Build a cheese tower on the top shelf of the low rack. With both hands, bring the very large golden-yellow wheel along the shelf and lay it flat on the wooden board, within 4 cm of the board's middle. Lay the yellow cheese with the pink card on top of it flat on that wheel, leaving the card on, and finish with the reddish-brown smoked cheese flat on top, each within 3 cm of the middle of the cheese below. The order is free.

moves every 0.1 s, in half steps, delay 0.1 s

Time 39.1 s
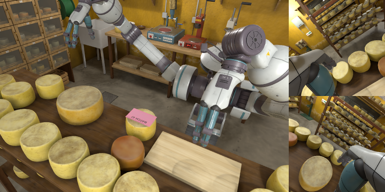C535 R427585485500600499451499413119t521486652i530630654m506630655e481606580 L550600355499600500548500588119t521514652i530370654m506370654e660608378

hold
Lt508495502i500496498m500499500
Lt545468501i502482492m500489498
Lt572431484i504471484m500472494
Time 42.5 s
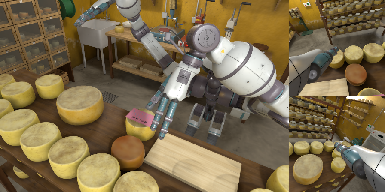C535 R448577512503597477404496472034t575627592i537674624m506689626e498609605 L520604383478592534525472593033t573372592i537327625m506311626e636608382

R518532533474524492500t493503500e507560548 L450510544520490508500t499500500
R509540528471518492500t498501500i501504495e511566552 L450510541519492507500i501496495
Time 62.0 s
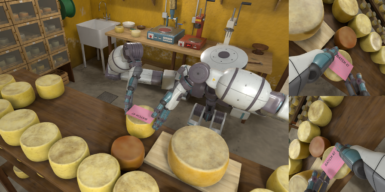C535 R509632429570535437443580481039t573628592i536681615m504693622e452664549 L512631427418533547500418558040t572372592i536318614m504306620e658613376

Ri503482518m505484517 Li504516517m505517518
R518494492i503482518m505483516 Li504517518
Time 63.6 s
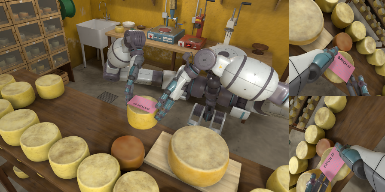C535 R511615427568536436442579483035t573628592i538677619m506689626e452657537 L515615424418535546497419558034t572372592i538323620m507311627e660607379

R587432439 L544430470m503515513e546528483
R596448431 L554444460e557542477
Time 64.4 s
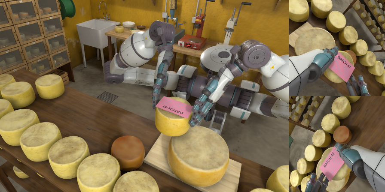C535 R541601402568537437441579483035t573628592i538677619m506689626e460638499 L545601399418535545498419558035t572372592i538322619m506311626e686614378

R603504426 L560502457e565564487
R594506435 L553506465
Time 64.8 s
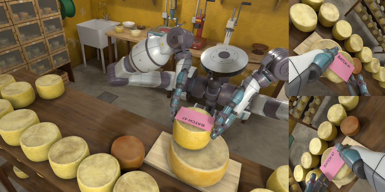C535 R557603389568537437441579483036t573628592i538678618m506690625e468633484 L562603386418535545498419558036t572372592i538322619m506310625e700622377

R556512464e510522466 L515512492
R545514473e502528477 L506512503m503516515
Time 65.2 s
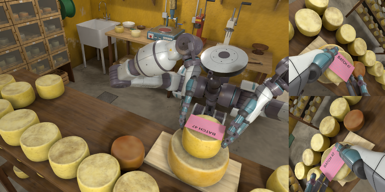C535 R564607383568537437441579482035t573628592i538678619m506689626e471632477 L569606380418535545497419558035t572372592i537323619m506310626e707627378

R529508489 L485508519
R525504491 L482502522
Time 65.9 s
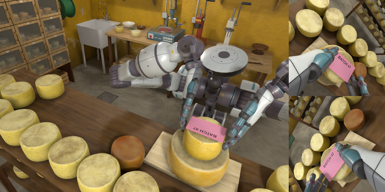C535 R565608383568537436440578482035t573628592i539677620m507689627e472633476 L570608380418536545497419559034t572372592i538324620m507311627e709629378

R489498512i498481517 L514496497m501513512
R475496521m503489510 L525494488
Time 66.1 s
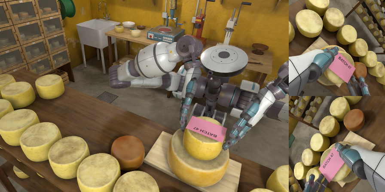C535 R564609384569536437441579481031t573628592i538673624m507685631e471633477 L571608379418535546499419559031t572372592i538327624m507315630e709630378

R471490525i499485512m503494505 L532490484i501513511m502510509e530528503
R477470522i499493506m501498501 L528470488i501510508m501506505e519506507
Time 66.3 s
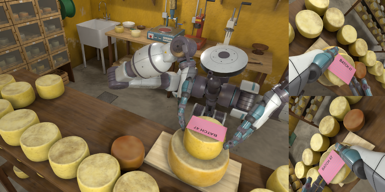C535 R560608386571533438444580479023t573628592i537664632m509678638e468636480 L574608377418532549502418557024t572372592i538334631m507322637e712633378

R485446516i499500500m498508493 L521446492i500505503m499493494
R486422512i500509493m497511489 L517424491i499492493m498487487
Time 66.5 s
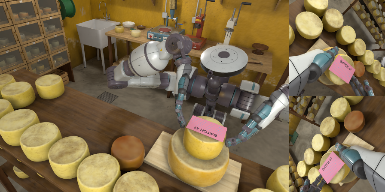C535 R558604389573531439446580476020t572628592i537659636m509678637e467638483 L577603376419529550505418556018t573372592i539341636m508325640e714633379

R480410509i501514487m497510490 L511410488i499486488m498488489
R463412510500496500500i501514487 L490408493501496501500i499486488m499492492
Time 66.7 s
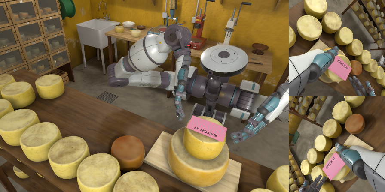C535 R557595390573531439446581475027t572628592i537665632m507686630e468634483 L579594375419529551506418556025t573372592i538337633m507316631e712630379

R444422510500494500500i501510490e506470514 L462420503503490497500i499489490e429454491
R421452508497490500500m500501499e492492523 L427448513503486494500i500494493
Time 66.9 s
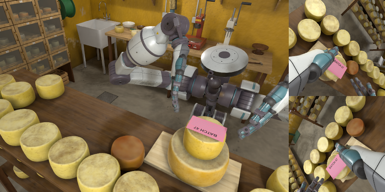C535 R551583391575531441446580474034t572628592i538676621m506689627e470628484 L576582374418529549504417556033t573372592i538326623m506310626e702623378

R407482506497488500500 L400478518504482493500
R402500501499490501500 L389494519507480493500
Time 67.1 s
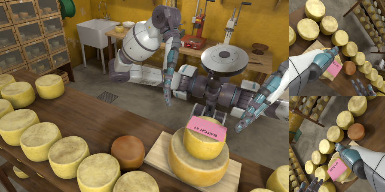C535 R544581392577531444447580472035t572628592i538677620m506689626e469628485 L569580375416530545499416555035t572372592i538324621m506310626e698620377

R407502500499490501500 L392500516507480493500
R414502501499488501500 L397500516505480494500e420452512
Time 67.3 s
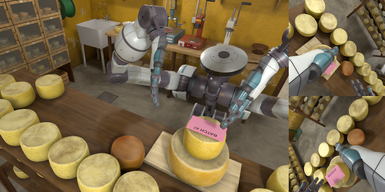C535 R533581392579531447448580469035t572628592i538677620m506689626e467631487 L556580377414532540493415552035t572372592i538323619m506310626e689615377

R415502502499488501500 L399498517504480493500
R412504503499490501500 L397500519504480493500
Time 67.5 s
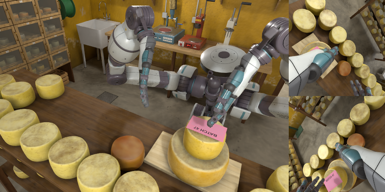C535 R523581392581531451449579466035t572628592i538677620m506689626e465634489 L545580378412533534487414549035t572372592i538323619m506310626e679610378

R408508504499490501500 L394506516505480494500
R410518503499488501500e488516519 L396514511505480494500e414466524
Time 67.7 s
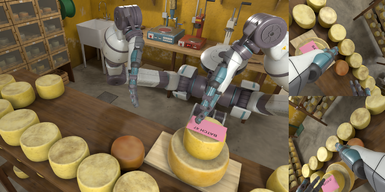C535 R514581393583532454450579464035t572628592i538677620m506689626e464636491 L533580380411536529481414547035t572372592i538323619m506310626e669605380

R415526500499488501500 L398524511505480494500e416470525
R421536502499490501500 L404536511505482494500e420482521
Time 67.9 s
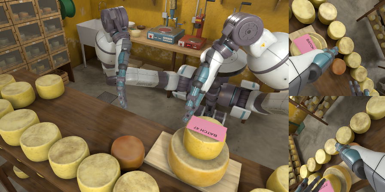C535 R504584393585532458451578461035t572628592i538677620m506689626e463638493 L522582380410537523475413543035t572372592i538323619m506310626e659601383

R425550504499492501500 L411550510505482494500e425494515
R435568502499492501500 L422566506504484496500e442506506
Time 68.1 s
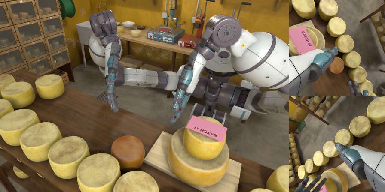C535 R495588394586532461453578459035t572628592i538677620m506689626e461640494 L511586381410539518470413539035t572372592i538323619m506310626e650599385

R446582502499494501500 L435580505504488496500e460516498
R462586500499496501500 L456584503504492498500
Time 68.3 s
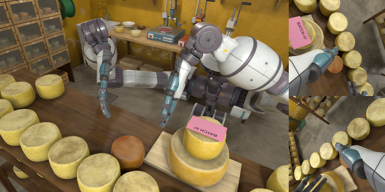C535 R487599394587532464454577456035t572628592i538677620m506689626e458649499 L501597382410541514466413535035t572372592i538323619m506310626e641601386

R477580501 L475580501501494499500
R492568500500498500500 L492568500
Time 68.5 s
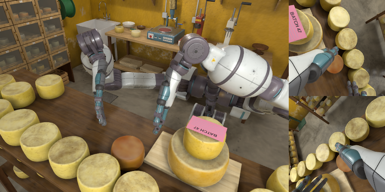C535 R484606394588532465454577456035t572628592i538677620m506689626e457652501 L498604382410541512465413534035t572372592i538323619m506310626e640602385

R499554501 L499554501
R499532501 L500534500
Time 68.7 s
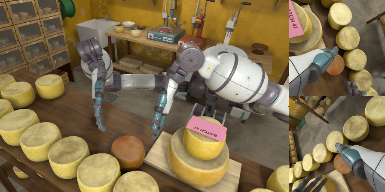C535 R484613394588532465454577455035t572628592i538677620m506689626e455657504 L497611382410541511464413534035t572372592i538323619m506310626e640605383

L500512500
hold
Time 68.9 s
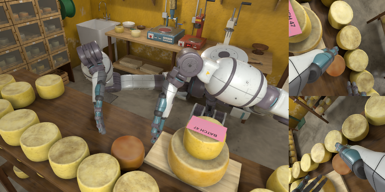C535 R483616394588532465454577455035t572628592i538677620m506689626e454660505 L497614382410541511465413534035t572372592i538323619m506310626e640608381

hold
R501500501
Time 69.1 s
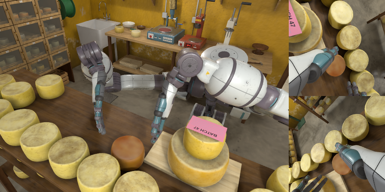C535 R483615394588532465454577455035t572628592i538677620m506689626e455660505 L497614382410541511464413534035t572372592i538323619m506310626e640608381

hold
R500510500 L499508501e504496501
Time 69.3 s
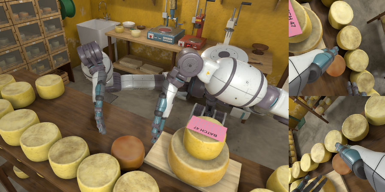C535 R484616394588532465454577455035t572628592i538677620m506689626e455660505 L497614382410541511464413534035t572372592i538323619m506310626e640608381

R503528500 L497524503
R503546500 L496538502
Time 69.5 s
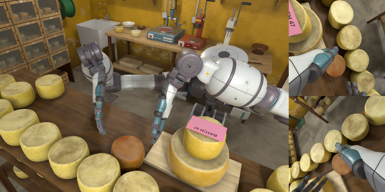C535 R484618394588532465454577455035t572628592i538677620m506689626e454662506 L497616382410541511464413534035t572372592i538323619m506310626e641608381

R501562501 L494552500e507516490
R503568500e492534534 L494558500e514496500
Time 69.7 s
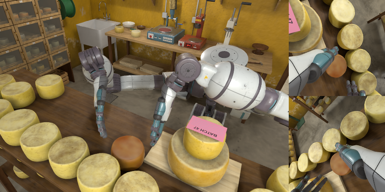C535 R484623394588532465454577455035t572628592i538677620m506689626e454664508 L497620383410541511464413534035t572372592i538323619m506310626e641609380

R504566501 L494556503e519478509
R507554504 L499546504e516470515
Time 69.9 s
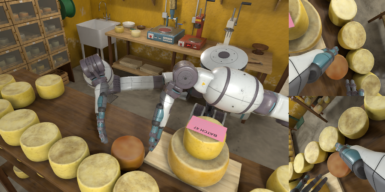C535 R485631394588532465454577455035t572628592i538677620m506689626e453668511 L496627382410541512465413534035t572372592i538323619m506310626e643609380

R509544503 L499538504e509476514
R506534500 L496532502e503482511
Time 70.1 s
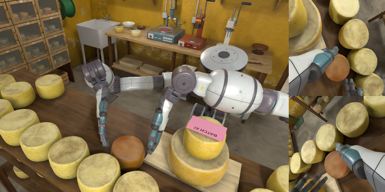C535 R485636394588532465454577455035t572628592i538677620m506689626e452671514 L496631383409541512465413534035t572372592i538323619m506310626e644606381

R506530497 L493528499e499486510
R508520497 L489520500e493492507
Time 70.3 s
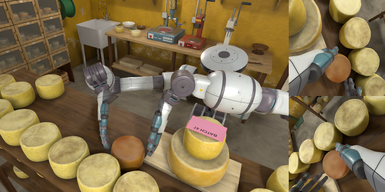C535 R486640394588532465454577455035t572628592i538677620m506689626e452673516 L495635383410541512465413534035t572372592i538323619m506310626e645604383

R515508495 L485508505e485494508
R523502497 L479500508
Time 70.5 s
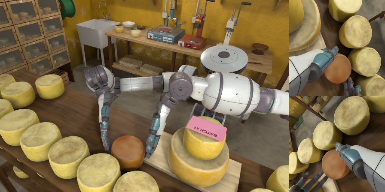C535 R487642394588532465454577455035t572628592i538677620m506689626e452674517 L493637383410541512465413534035t572372592i538323619m506310626e644603383

R524500495 L478498506
R522500494 L476500505
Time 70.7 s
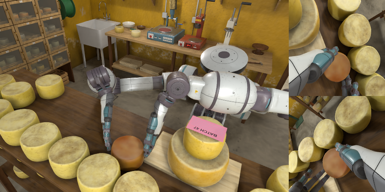C535 R490642393588532465454577455036t572628592i538678619m506690625e452674516 L491637384410541512464413534035t572372592i538323619m506310626e642603384

R527500492 L475500506i500500501
R525500494 L476500505i500501502m500503503
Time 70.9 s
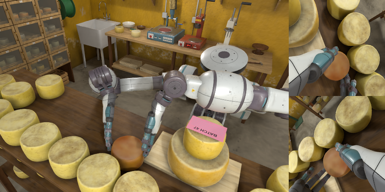C535 R491642393587533464453576456038t572628592i538680616m506692622e452674516 L489637384410543511463414534038t572372592i538320616m506307622e639602385

R518500495i500495506m500496505 Li500502503m501505506
Ri500495506m500494507 L489502503i500504506m501507508
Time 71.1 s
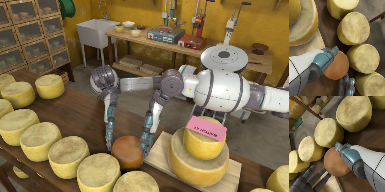C535 R493642393586535463451576457040t572628592i538682613m506694620e452673515 L488637385411544510461414534041t572372592i538317613m506305618e637602386

R513502495i500494507 Li500505507m501506507
Ri500493508m501493508 Li500508510m501507508
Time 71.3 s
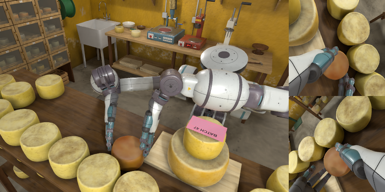C535 R493642392586535463451576457040t572628592i538682613m506694620e452673515 L488637385411545510461415534041t572372592i538317613m506305618e636602386

R513498495m501493509 L490500502503502508500i500509511m501510512
R515494495i500491511m501493509 L487496502i500509511m501511513
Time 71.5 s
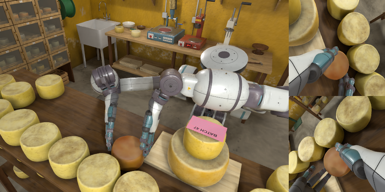C535 R493642392586535463451576457039t572628592i538681614m506693621e452673515 L488637385411545510461415534040t572372592i538318614m506305619e636602386

R518488495i500491511m501492510 L485490505i500510511m501511513
R520482497i500490512m501491511 L485482508i500511512m501512514
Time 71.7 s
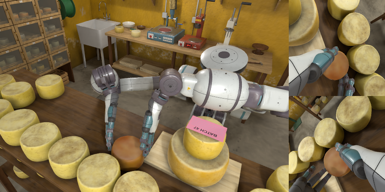C535 R493641392586535463450576458040t572628592i537682613m505694620e452673515 L488636384411545509460415533040t572372592i538318614m506306619e636601386

R518474498i501490512m502490512 L486474509i500511512
R518468501i502489513 L489468509m502511512
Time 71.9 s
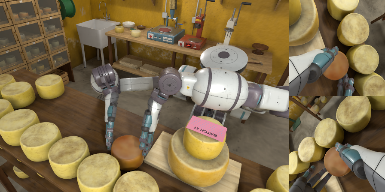C535 R493640392586536463450576459040t572628592i536683612m504694620e452672514 L487635384412546509459415533039t572372592i538319615m506306620e635601387

R518466501i503488514m504489513 L492468509m502512513e506498500
R516470498m504488513 L492474509i500511512m502512514e507498498
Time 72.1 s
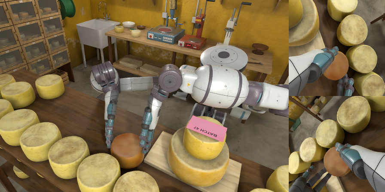C535 R493637392586536462450576459040t572628592i536683612m504694620e453671513 L487632384412546509459415533038t572372592i538320616m506306620e635600388

R516478498i504487515m504488513 L490480507i500511512
Ri503486515m504487514 Li500512513m502512514
